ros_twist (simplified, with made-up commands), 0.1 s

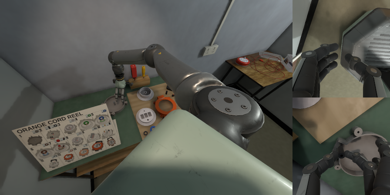R 638 -326 876, -3 7 -100, -57 82 8, 9, tips 0 -14 145, 23 78 145, 0 13 146, -23 78 145. L 121 284 435, 1 -1 -100, 1 -100 1, 13, tips 0 17 145, 23 -15 147, 0 -15 147, -23 -15 147. Base. Head -46 52. Camera 107 -54 1538, 43 -44 -79, -72 -70 0

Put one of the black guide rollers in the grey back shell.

right_twist: {linear: {x: 0.002, y: 0.009, z: -0.026}, angular: {x: 0.07, y: -0.05, z: 0.00}}
right_gripper: {position: 0.000}
right_thumb: {thumb_x: 0.000, thumb_y: 0.000, thumb_z: 0.000}
right_index: {index_x: 0.000, index_y: 0.000, index_z: 0.000}
right_middle: {middle_x: 0.000, middle_y: 0.000, middle_z: 0.000}
right_ring: {ring_x: 0.000, ring_y: 0.000, ring_z: 0.000}
left_twist: {linear: {x: 0.000, y: 0.000, z: 0.000}, angular: {x: 0.00, y: 0.00, z: 0.00}}
left_gripper: {position: 0.014}
left_thumb: {thumb_x: 0.000, thumb_y: 0.000, thumb_z: 0.000}
left_index: {index_x: 0.000, index_y: 0.000, index_z: 0.000}
left_middle: {middle_x: 0.000, middle_y: 0.000, middle_z: 0.000}
left_ring: {ring_x: 0.000, ring_y: 0.000, ring_z: 0.000}
cmd_vel: {linear: {x: 0.000, y: 0.000}, angular: {z: 0.00}}
head: {pan: 0.00, tilt: 0.00}
